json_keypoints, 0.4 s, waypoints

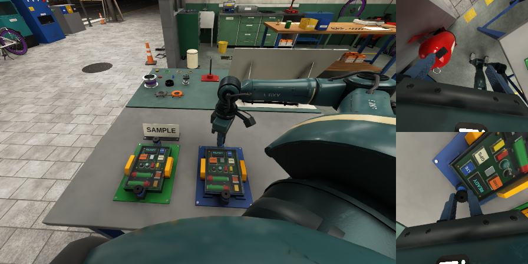R 350 -352 67, 0 0 -100, -44 90 0, 25. L 421 416 238, 0 0 -100, 0 -100 0, 110. Base. Head -37 44. Camera 95 -49 480, 58 -43 -69, -60 -80 0
{"right": {"points": [350.6, -351.5, 187.3, 360.2, -371.9, 67.4, 340.4, -331.9, 67.3]}, "left": {"points": [420.9, 416.1, 357.8, 421.0, 351.1, 237.8, 421.0, 481.1, 237.8]}, "base": [0.0, 0.0, 0.000], "head": [-0.640, 0.768]}

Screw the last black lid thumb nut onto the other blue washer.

{"right": {"points": [350.7, -352.3, 184.3, 355.4, -361.3, 64.3, 346.4, -343.2, 64.3]}, "left": {"points": [421.3, 416.2, 357.3, 421.3, 351.2, 237.4, 421.3, 481.2, 237.3]}}
